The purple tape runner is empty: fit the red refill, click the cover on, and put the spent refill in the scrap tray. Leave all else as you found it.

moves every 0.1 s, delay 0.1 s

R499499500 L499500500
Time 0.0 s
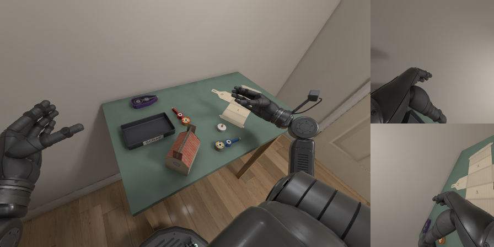C548 R559577358402489517514522597096t515488623i521606624m504606625r487607622l472604602e594622261 L439562306552488585585499448096t515512623i521394624m504394625r487393622l472396602e430629203 E465541

R499498500
R499496500
R499493499e501494499 L499501500e503495493
R499490499e501490498 Le504492489
R499488499e501487498 Le506488486
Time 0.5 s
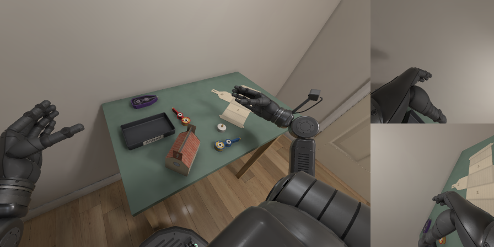C548 R559576358402489517514522597096t515488623i521606624m504606625r487607622l472604602e595621262 L439563306552488585585499448096t515512623i521394624m504394625r487393622l472396602e430630202 E465541

R499487499e502487498 Le506488486
R499484500e502484499 Le507485484
R499483500e502482499 L498501500e507483483
R499481500e502480499 Le508481482
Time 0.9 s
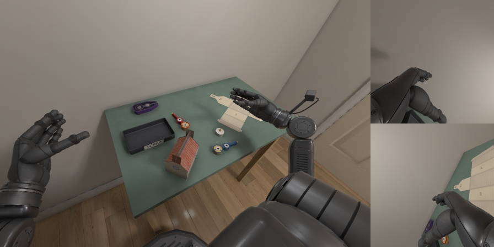C547 R557577361402489516514522597096t515488623i521606624m504606625r487607622l472604602e593622264 L437569309552488585585499448096t515512623i521394624m504394625r487393622l472396602e430631200 E465541

R499479500e502479499 Le508479482
R499477500e502477499 Le508477482
R499477500e502476499 Le508477483
R499476500e502476499 Le508477485
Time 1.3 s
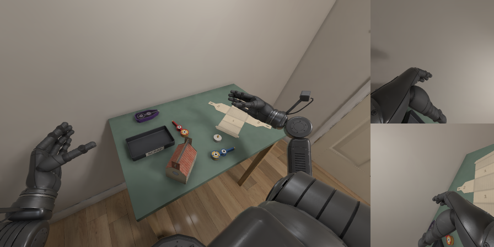C545 R554578365402489516513522597096t515488623i521606624m504606625r487607622l472604602e591623268 L434579312552488585585499448096t515512623i521394624m504394625r487393622l472396602e431632196 E465541

R498475500e502476500 Le508477486
R498475501e502476500 Le507477487
R498476501e503476500 L499500500e507477488
R499476501e502476499 Le506477489
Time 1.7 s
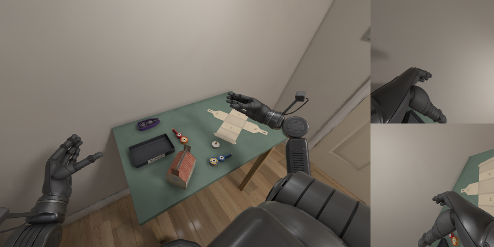C544 R551579369402489516513522597096t515488623i521606624m504606625r487607622l472604602e590624272 L431589316552488585585499448096t515512623i521394624m504394625r487393622l472396602e431633194 E465541

R499476500e502476499 Le506477490
R498477500e501477499 Le506477491
R498479500e500477498 Le506477492
R498481501e499478498 L498500500e505477493
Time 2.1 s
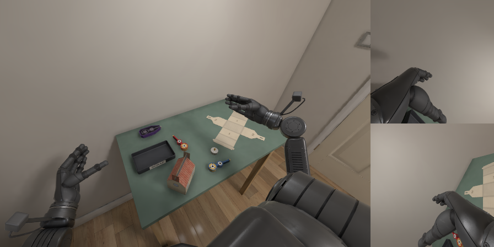C543 R549580371402489516513522597096t515488623i521606624m504606625r487607622l472604602e588624275 L430599319552488585585499448096t515512623i521394624m504394625r487393622l472396602e431634193 E465541

R499482501e500480498 Le504479494
R499484501e501483499 Le504483496
R498486500e501486499 Le503486497
R498488500e501488500 L499499501e502489498
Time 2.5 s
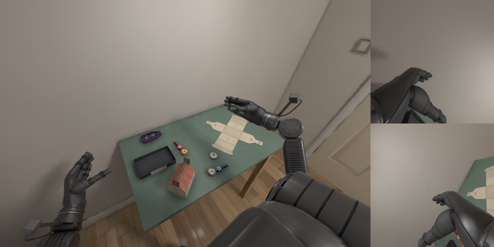C542 R548581373402489516513522597096t515488623i521606624m504606625r487607622l472604602e587625276 L428607320552488585585499448096t515512623i521394624m504394625r487393622l472396602e432634192 E465541

R498490500e501491500 Le502491499
R498493500e501493500 L499499500
hold
hold
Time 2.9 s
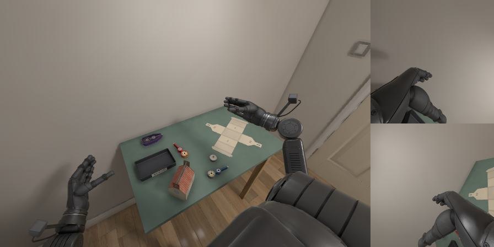C542 R548582374402489516513522597096t515488623i521606624m504606625r487607622l472604602e587625276 L428611321552488585585499448096t515512623i521394624m504394625r487393622l472396602e433634192 E465541

R499498500
hold
hold
hold
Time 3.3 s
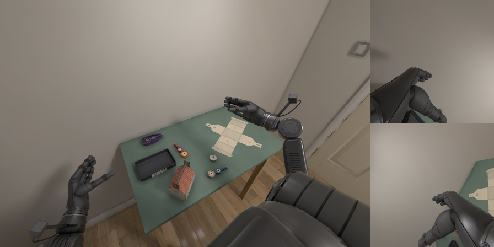C542 R548581374402489516513522597096t515488623i521606624m504606625r487607622l472604602e587625276 L428611320552488585585499448096t515512623i521394624m504394625r487393622l472396602e433634192 E465541

hold
B500495498
B500487496
B500478492
B500469489
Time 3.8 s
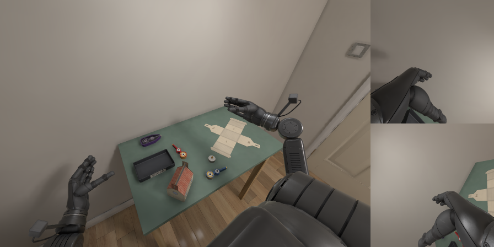C541 R548581374402489516513522597096t515488623i521606624m504606625r487607622l472604602e588625276 L429611321552488585585499448096t515512623i521394624m504394625r487393622l472396602e433634192 E465541

B500460486
B500453484
B500448482
B499443480
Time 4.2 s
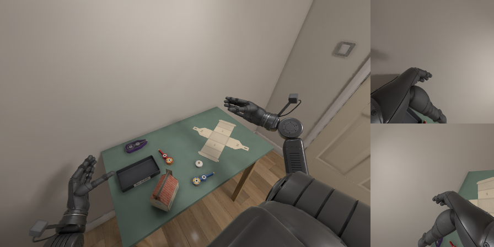C542 R548581374402489516513522597096t515488623i521606624m504606625r487607622l472604602e585625275 L428611321552488585585499448096t515512623i521394624m504394625r487393622l472396602e431634190 E465541

B499439478
B499438477
B499437477
B499438478
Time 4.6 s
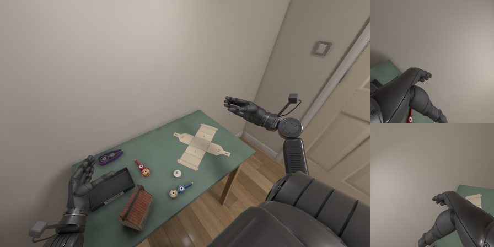C542 R548581374402489516513522597096t515488623i521606624m504606625r487607622l472604602e584625275 L428611321552488585585499448096t515512623i521394624m504394625r487393622l472396602e430634189 E465541

R498499500 B500441480
B500446481
L496500499 B500450483
B499456484
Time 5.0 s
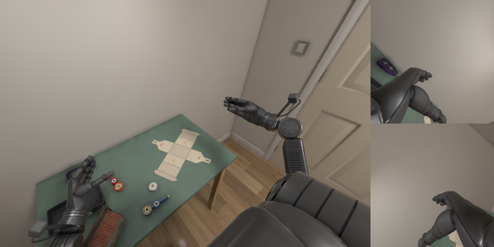C542 R547582373402489516513522597096t515488623i521606624m504606625r487607622l472604602e584625274 L428611320551488585585499448096t515512623i521394624m504394625r487393622l472396602e430634189 E465541

B500465487
B500473490
B500481494
B500491497
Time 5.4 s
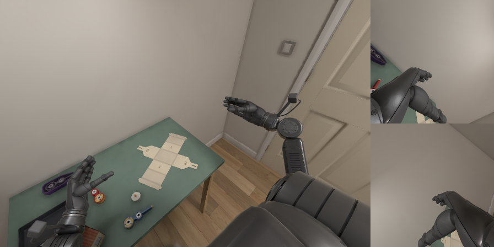C542 R547581373402489516513522597096t515488623i521606624m504606625r487607622l472604602e585625275 L427611320551488585585499448096t515512623i521394624m504394625r487393622l472396602e430634190 E465541

hold
hold
hold
hold
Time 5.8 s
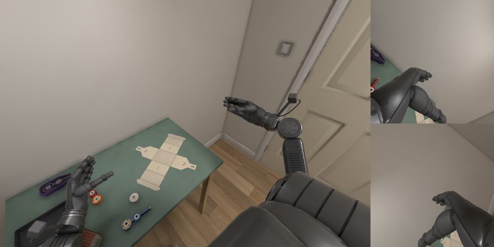C542 R547581373402489516513522597096t515488623i521606624m504606625r487607622l472604602e588625276 L428611320551488585585499448096t515512623i521394624m504394625r487393622l472396602e433634192 E465541

hold
hold
hold
hold
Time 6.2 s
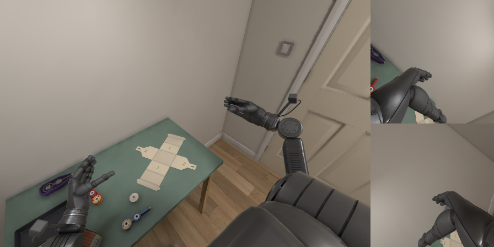C542 R548582374402489516513522597096t515488623i521606624m504606625r487607622l472604602e587625276 L428611321552488585585499448096t515512623i521394624m504394625r487393622l472396602e432634192 E465541

hold
hold
hold
E512503
E538510
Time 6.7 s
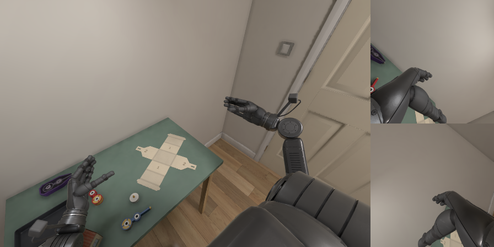C542 R548581374402489516513522597096t515488623i521606624m504606625r487607622l472604602e587625276 L428611321552488585585499448096t515512623i521394624m504394625r487393622l472396602e433634192 E465541

E572518
E602525
E616529
E612528
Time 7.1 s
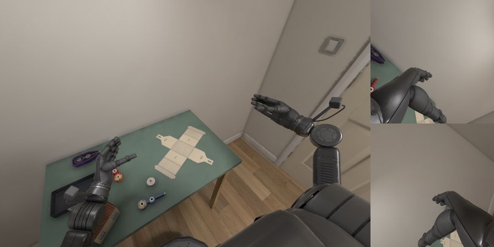C545 R580580360408489538535522591096t515488623i521606624m504606625r487607622l472604602e596624256 L451610336570488571571499430096t515512623i521394624m504394625r487393622l472396602e426633210 E478544

E588522
hold
hold
hold
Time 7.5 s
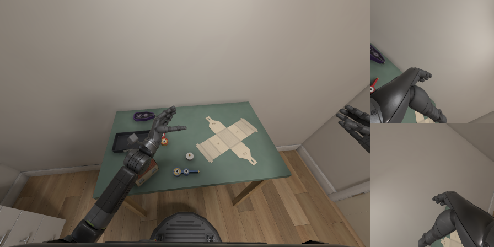C551 R625578320431489571568522570096t515488623i521606624m504606625r487607622l472604602e599622218 L498608349592488537537499407096t515512623i521394624m504394625r487393622l472396602e424631243 E502550

hold
hold
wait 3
Lr500504501
Li501500500m501500500r500524499l501512505
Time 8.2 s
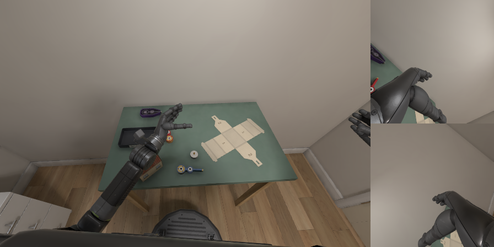C551 R628578316433489573571522567096t515488623i521606624m504606625r487607622l472604602e598621215 L501608349593488535535499406096t515512623i521394624m504394625r487393622l472396602e425631245 E503550

Li502500500m502500500r501557481l505543504
Li502500500r502558455l507562480
Lr503535451l505548456
Lr501510470l502519459
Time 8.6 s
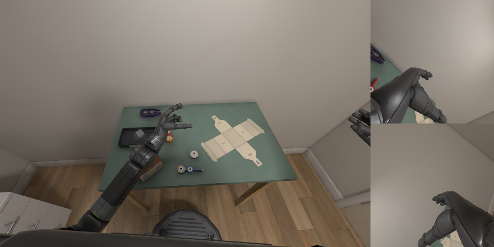C551 R628578316433489573571522567096t515488623i521606624m504606625r487607622l472604602e598621215 L501608349593488535535499406096t515512623i523395624m506394625r489457589l478454594e425631245 E503550

Lr501501490l500501478
Ll500498494
Lr500499496l501499496
Rr500497501
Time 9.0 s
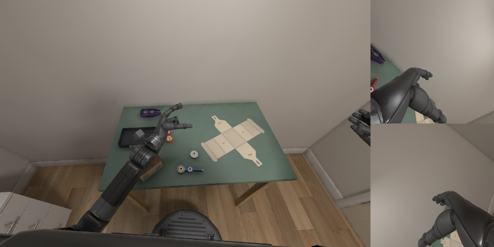C551 R628578316433489573571522567096t515488623i521606624m504606625r487607622l472604602e598621215 L501608349593488535535499406096t515512623i523394624m506394625r490461570l478461562e425631245 E503550

Ri501500500m501500500r500476499l501488505
Ri502500500m502500500r501442481l505457504 Lr500500499
Ri502500500r502442455l507438480
Rr503465451l505452456
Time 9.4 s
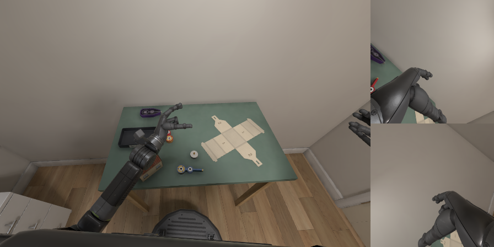C551 R628578316433489573571522567096t515488623i523605624m505606625r488559611l475572608e598621215 L501608349593488535535499406096t515512623i523394624m506394625r490460567l479461559e425631245 E503550

Rl502481459
Rl500499478
Rl500501493
Rr500501496l501501496 L498500502500500501500t500496501i500507501m500504500
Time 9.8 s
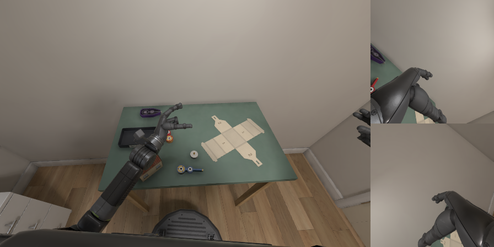C551 R628578316433489573571522567096t515488623i523606624m506606625r490539570l478538562e598621215 L501608349593488535535499406096t515512623i523394624m506394625r490460567l479461559e425631245 E503550

L493501506499501505500t500491501i500508501m500509500
Rr500500498 L487503513497502510500t500492501i500507500m500512500
Rr500500499 L478505521495503516500t500494500i501505500m500505500
L471507528494503522500t500497500i501502500
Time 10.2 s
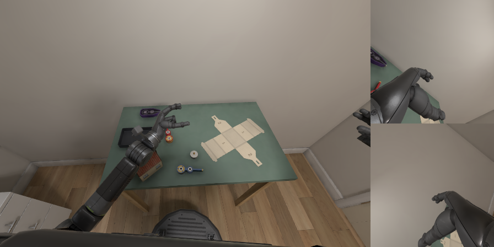C551 R628578316433489573571522567096t515488623i523606624m506606625r490540567l479539559e598621215 L498609352594497533533500406085t515504624i523404625m506404625r490460567l479461559e420629249 E503550

L464509534493504529500t500484501i500508501m500507500r500500498l500500499
L460511538492505533500t500498500i500501500m500501500r500500499l500500501
L457513541491505534500m500501500l500500501
L457515541491504535500i500498500r500500501
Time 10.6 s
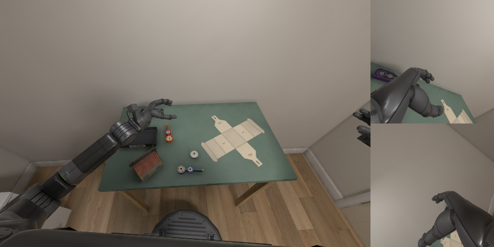C551 R628578316433489574571522567096t515488623i523606624m506606625r490540566l479539559e599621215 L485614364590536526527502404073t515496625i524408626m506407625r490460565l479461559e399612268 E503550

L458517541492504535500
L460518540493505535500
L461520540493505535500
L462523540494505536500
